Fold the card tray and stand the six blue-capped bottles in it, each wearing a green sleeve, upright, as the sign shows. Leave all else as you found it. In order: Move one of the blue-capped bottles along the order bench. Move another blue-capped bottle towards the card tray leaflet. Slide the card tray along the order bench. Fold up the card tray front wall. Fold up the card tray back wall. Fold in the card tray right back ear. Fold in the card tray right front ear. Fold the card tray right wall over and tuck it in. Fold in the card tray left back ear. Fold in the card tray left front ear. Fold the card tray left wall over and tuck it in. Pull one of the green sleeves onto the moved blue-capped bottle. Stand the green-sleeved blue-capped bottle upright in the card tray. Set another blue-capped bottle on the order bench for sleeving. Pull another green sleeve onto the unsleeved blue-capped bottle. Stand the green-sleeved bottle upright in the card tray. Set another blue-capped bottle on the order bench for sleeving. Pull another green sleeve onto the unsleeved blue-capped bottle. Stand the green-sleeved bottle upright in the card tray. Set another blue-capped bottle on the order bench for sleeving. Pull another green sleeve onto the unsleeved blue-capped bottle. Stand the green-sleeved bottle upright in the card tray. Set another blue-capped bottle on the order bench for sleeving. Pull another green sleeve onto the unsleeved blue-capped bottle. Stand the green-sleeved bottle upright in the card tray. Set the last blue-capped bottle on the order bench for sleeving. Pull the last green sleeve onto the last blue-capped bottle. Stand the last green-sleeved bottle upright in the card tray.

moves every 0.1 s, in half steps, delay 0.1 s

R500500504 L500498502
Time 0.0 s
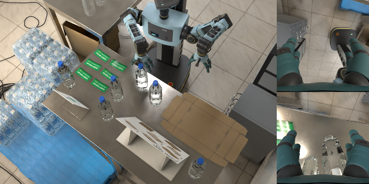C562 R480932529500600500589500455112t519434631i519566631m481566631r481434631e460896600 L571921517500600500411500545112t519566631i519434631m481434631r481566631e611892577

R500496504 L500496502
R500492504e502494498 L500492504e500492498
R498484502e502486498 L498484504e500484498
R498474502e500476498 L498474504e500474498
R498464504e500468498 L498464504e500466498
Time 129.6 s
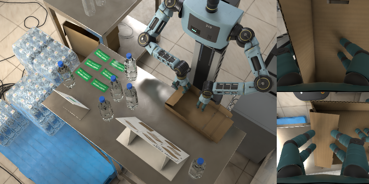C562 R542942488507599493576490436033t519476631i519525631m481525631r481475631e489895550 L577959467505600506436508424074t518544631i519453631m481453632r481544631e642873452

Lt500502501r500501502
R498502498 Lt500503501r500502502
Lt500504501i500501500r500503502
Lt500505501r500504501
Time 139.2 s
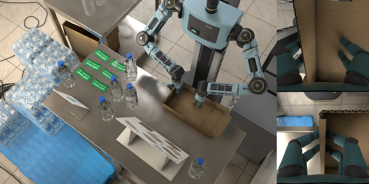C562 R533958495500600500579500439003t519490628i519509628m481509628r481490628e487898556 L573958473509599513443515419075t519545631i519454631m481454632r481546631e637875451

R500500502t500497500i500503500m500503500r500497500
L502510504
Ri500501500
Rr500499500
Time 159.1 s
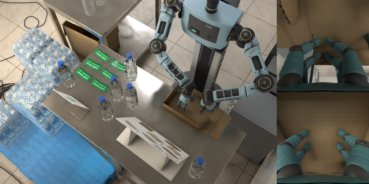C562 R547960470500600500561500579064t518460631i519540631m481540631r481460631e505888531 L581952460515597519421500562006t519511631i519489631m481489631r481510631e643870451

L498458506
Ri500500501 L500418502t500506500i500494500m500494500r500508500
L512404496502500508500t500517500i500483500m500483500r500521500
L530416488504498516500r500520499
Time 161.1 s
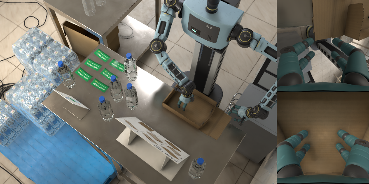C562 R547960470500600500561500579064t518460631i519540631m481540631r481460631e505888531 L621954444458585533433447552040t519528631i519472631m481472631r481528631e678857472

L498504500
Rm500499500 L496526502
L494548504500498500500
L492554506
Rt500500499i500501500 L490544508
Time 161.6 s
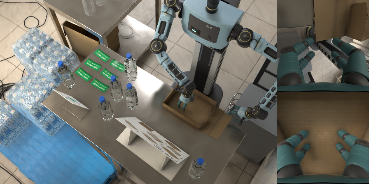C562 R547960470500600500561500579064t518460631i519540631m481540631r481460631e506888531 L621957444458585533433447552040t519528631i519472631m481472631r481528631e677858471

L488526512
L482512514
L480504516
Rt500500501r500500501 L480498516
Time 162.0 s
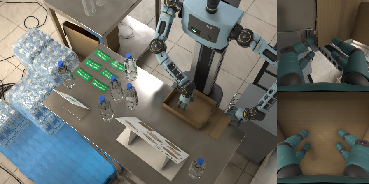C562 R547960470500600500561500579064t518460630i519540631m481540631r481460631e505888531 L619962445458585532433447552040t519528631i519472631m481472631r481528631e675860469

L484482514
L486464512
Ri500500501 L484448512496500506500
L478438514492502512500
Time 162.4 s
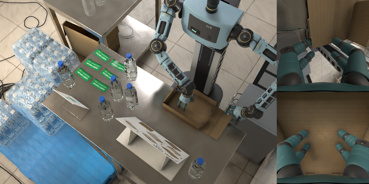C562 R547960470500600500561500579064t518460631i519540631m481540631r481460631e505888531 L616960448458585532433447552041t519528631i519471631m481472631r481528631e676859469

L460436510490500514500
Rm500499501 L442438506i500502500
L430442502498500502500i500503500
L424446502502500494500
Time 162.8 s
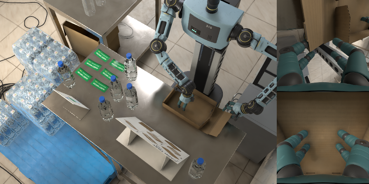C562 R547960470500600500561500579064t518460631i519540631m481540631r481459631e505888531 L610950449453584528436446554043t519528631i519469631m481472631r481528631e679855473

Rr500501501 L422450504504502488500i500505500
L420454510506500484500
L422462514504500486500i500506499
L424470518504500492500i500505499
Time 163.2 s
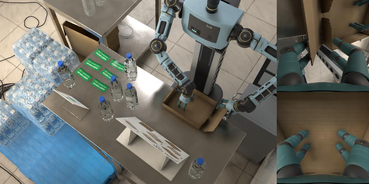C562 R547960470500600500561500579064t518460631i519540631m481540631r481460631e505888531 L600943449457585530433448554042t519528631i519470632m481471631r481528631e677856470

L432476520504500502500m500502500
L438480520508500508500i500504499
Ri500501500 L448484516512500516500i500504499
L454488516516500522500m500502499
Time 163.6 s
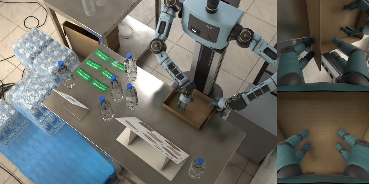C562 R547960470500600500561500579064t518460631i519540631m481540631r481460631e505888531 L589939452459586532432448552040t519528631i519472631m481471631r481528631e673859466

L464494512520500526500e488506488
L472496510522500528500e488504490
Rr500501500 L480498506518500524500i500503500
L484502506514500520500t500496500i500506500m500505500r500496500
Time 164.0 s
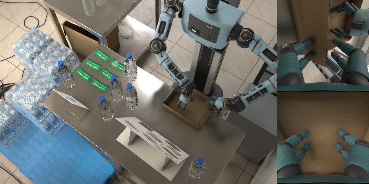C562 R547960470500600500561500579064t519460631i519540631m481540631r481460631e505888531 L583937454450577539439436547041t519528631i519471631m481471631r481528631e671860465

L486508506508500512500i500505500m500505500
Rt500501500 L488514506502500504500t500494500r500494500
Ri500501501 L492514504498502498500t500495500i500505500m500505500r500495500
L496514504496502494500t500494500i500510500m500505500r500494500
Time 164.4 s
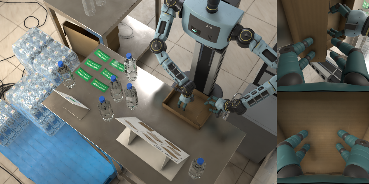C562 R547960470500600500561500579064t519460631i519540631m481540631r481460631e505887531 L582937455444571543444430543035t519523631i519472631m481474631r481523631e670861464

L498512502494502492500
L500512502494500490500t500495500i500498501m500504501r500494500
L500510502492500488500i500496500m500504500
L500510502490500486500t500497500m500505500r500496500
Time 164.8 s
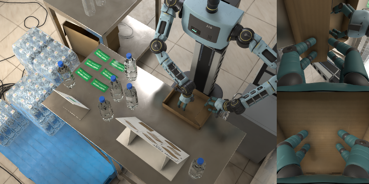C562 R547960470500600500561500579064t519460631i519540631m481540631r481460631e505887531 L582939454447574541441433545024t519518631i519478631m481478631r481518631e669861463

L500510504488502484500t500498500m500505500
L498508504486502482500
L498506504486500482500t500497499i500504500m500503499r500495498
L496506504488500484500t500491497i500514497m500511496r500487495
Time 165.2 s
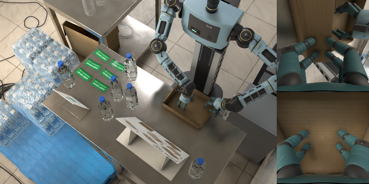C562 R547960470500600500561500579064t519460631i519540631m481540631r481460631e506887531 L582940454453580537437441549024t519515631i519475630m481483631r481515631e669860463

Rt501500501 L498504504490500488500t500485493i500523492m500519491r500479489
Lt500486493i500523491m500520490r500480489
L500502502498500496500t500508503i500499503m500494503r500510504
Rm500499500 Lt500512505m500493504
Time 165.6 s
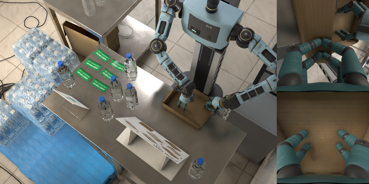C562 R547960470500600500561500580064t519460631i519540631m481540631r481460631e506887531 L582940455459585532433448553000t519503626i519491626m481492627r481503626e668860462

hold
Lt500508503r500507502
R498500500500500500500 L498500500t500506502r500506502
Lt500505502
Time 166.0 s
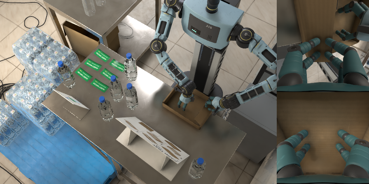C562 R547960470499600500560500580064t519460631i519540631m481540631r481460631e506887531 L582940455459586532432448553011t519513630i519486631m481486631r481512630e668860462

Rt499500500 Lr500502500
Rt499499500i500500499 Lr500501500
Ri500499499m500501500 Lr500499500
R500504506 L500500506r500499500
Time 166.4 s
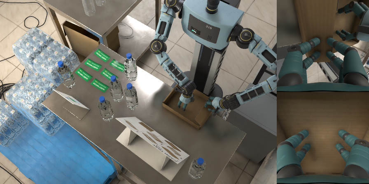C562 R547960469499600500560500580065t518460632i519541631m481540631r481461631e506887531 L582940454459586532432448552014t519516632i519486631m481486631r481516631e668860463

R500512508498502498500r500499500 L500500508
R498520510 L498502510t500501500
R498522510t500500499 L498502508
hold
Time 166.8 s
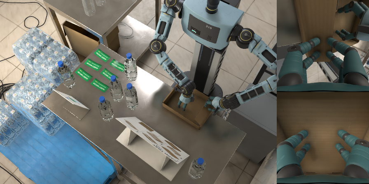C562 R547960469500600499560501580064t518459631i519540631m481539631r481460631e505888532 L582940455459586532432448552014t519516631i519486631m481486631r481515631e669860463

Ri500501501 Lt500501500
Rm500503501 Lt500500501
hold
R496520506500502500500t501502501m500504501 Lt500499500
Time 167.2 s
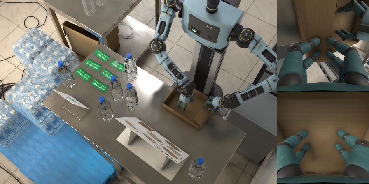C562 R547960470501600499561500580065t518458630i519539630m481538631r481460631e505888532 L582940455459586532432448552014t519516631i519486631m481486631r481515631e668860463

hold
Rt501503501i500502502 L498502502496500496500t500502499i500497500m500497500r500502500
Rm500505501 L498504500488502486500
L498506500480502476500t500505500i500495500m500495500r500504500
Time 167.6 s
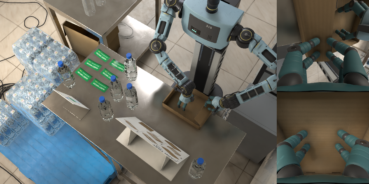C562 R547960470501600499561500580064t518459631i519539631m481538631r481460631e505888532 L582940455459586532432449553015t519516631i519485631m481485631r481515631e668860462

Ri500502501 L498506500474502468500i500497500r500504500
Rm500505500 L498504500472500466500t499506500i500495500m500495500r500506500
L498504500472500466500t499505500
Rt501503500m500506500 L498504498472500468500t500507500i500495500m500495500r500505500
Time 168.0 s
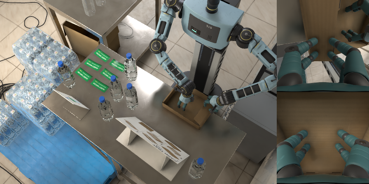C562 R547960469501600500561500580064t519459631i519540631m481539631r481460631e505888531 L582941455474594521426467559026t518522631i519480631m481479631r481521631e665861460

L498504498474500470500t500506500
L498504498476500472500t500507500i500495500m500495500r500505500
L498506500480500476500
Ri500503501 L500508500484500480500t500507500i500495500m500495500r500507499
